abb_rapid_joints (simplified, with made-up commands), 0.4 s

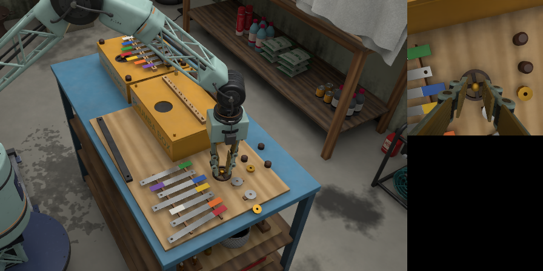R joints 31 45 86 0 50 -102, 775 -454 44, -1 1 -100, 94 -34 -1, 31. Torso joints 17. Base. Camera 206 -1215 1072, 39 62 -68, 86 -51 3
MoveAbsJ [31.4,44.6,86.1,0.1,49.7,-101.6], v10, fine, tool0;
g_MoveTo 31.4;
Set_torso [16.8];
Set_base [0.0,0.0,0.0];

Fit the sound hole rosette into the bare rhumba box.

MoveAbsJ [31.3,44.4,86.5,0.0,49.0,-101.4], v10, fine, tool0;
g_MoveTo 9.4;
Set_base [0.0,0.2,0.0];
